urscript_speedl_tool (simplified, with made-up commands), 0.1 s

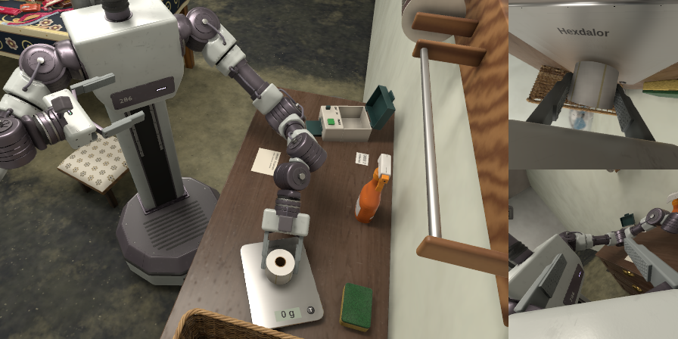R -270 484 608, 73 7 68, 63 31 -71, 104. L 76 813 378, -13 57 -81, 99 -1 -16, 67. Camera 864, 1 76 65, 100 -2 0

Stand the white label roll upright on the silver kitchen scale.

right: speedl(in_tool([0.000, 0.000, 0.000, 0.00, 0.00, 0.00]), a=5)
right: rq_move(0)
left: speedl(in_tool([0.018, 0.002, 0.007, 0.00, 0.00, 0.00]), a=5)
left: rq_move(106)
